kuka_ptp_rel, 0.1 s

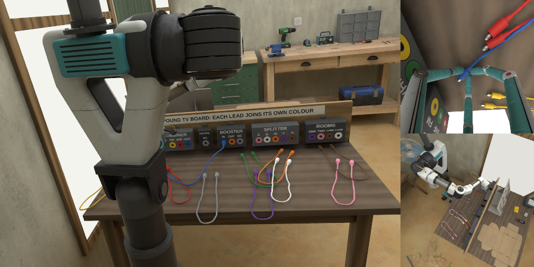R joints 78 -5 -115 75 86 -49 -71, 523 237 13, -1 26 -97, -89 43 12, 11, tips 0 -14 199, 10 7 198, -6 7 198. Torso joints 482. Base. Camera -497 -338 616, 87 29 -40, 27 -96 -11

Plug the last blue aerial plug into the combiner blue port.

PTP_REL {A1 0.09, A2 0.02, A3 0.05, A4 0.08, A5 0.04, A6 -0.07, A7 0.03}
GRIP(5.6)
SET_middle({middle_x -2.1, middle_y -0.6, middle_z 1.0})
